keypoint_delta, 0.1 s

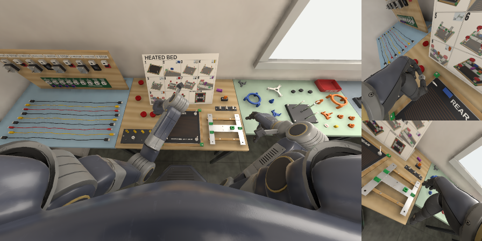R 340 534 228, 0 100 0, 0 0 100, 96, tips 15 -12 123, 21 106 124, 4 106 125, -13 107 122, -28 104 102. L -100 605 377, 6 98 19, 95 1 -32, 5, tips 18 -32 106, 18 -60 108, 6 -44 65, -10 -42 58, -21 -41 52. Base. Head 0 63. Camera 685, 0 89 45, 100 0 0

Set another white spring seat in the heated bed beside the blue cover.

R500500500 L519505512494500503504500498t499498499i501505498m500500501r500500500l500500500 E500500
